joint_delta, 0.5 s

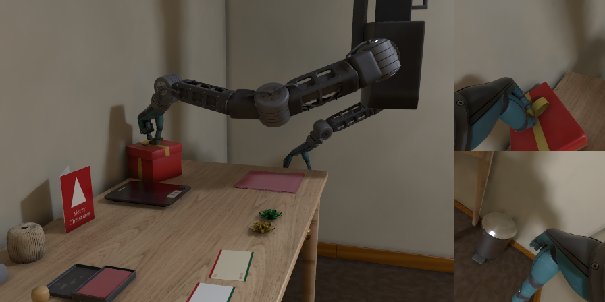R joints -36 55 -5 112 17 -33 40, 353 -395 624, 0 0 -100, 100 0 0, 96, tips 15 -12 123, 21 106 124, 4 106 125, -13 107 122. L joints 63 27 -43 54 56 -63 -10, 755 269 888, 1 -1 -100, -93 37 -1, 4, tips 15 -33 124, 16 -60 125, 6 -45 63, -10 -43 55. Torso joints 362. Base. Camera 56 1632 1222, 29 -92 -24, -95 -30 -1

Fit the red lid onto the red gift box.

L487499500498497514497496t501491497i501509497m500500500r500501500 B500500500
